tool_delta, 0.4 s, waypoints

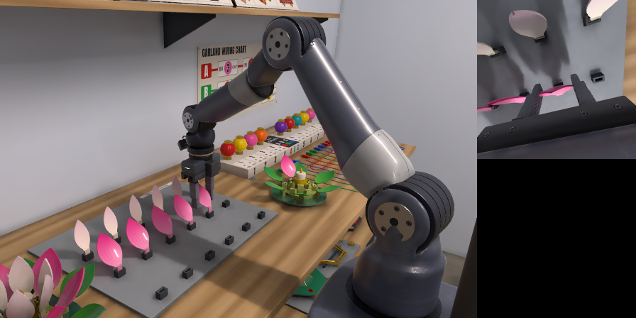R -79 472 968, 4 100 -3, 54 0 84, 51. Base. Camera 525, 1 34 94, 100 -4 0

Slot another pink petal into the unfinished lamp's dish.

R489521464500500507495 B500500500
